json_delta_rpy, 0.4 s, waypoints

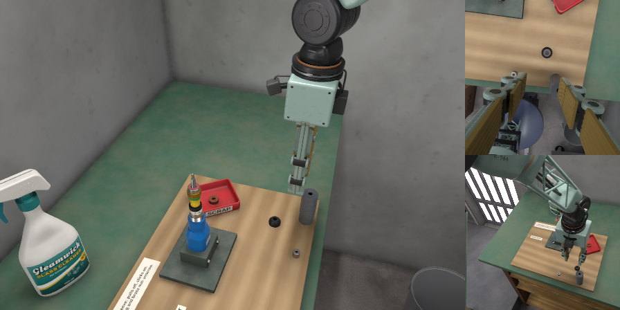R 615 -166 195, 1 2 -100, 0 -100 -2, 54. Camera 555 454 727, 25 -74 -62, -95 -32 0

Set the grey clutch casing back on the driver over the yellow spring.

{"arm": {"position": {"x": -26.7, "y": -38.0, "z": -53.2}, "rotation": {"roll": -0.9, "pitch": 0.6, "yaw": 0.0}}}
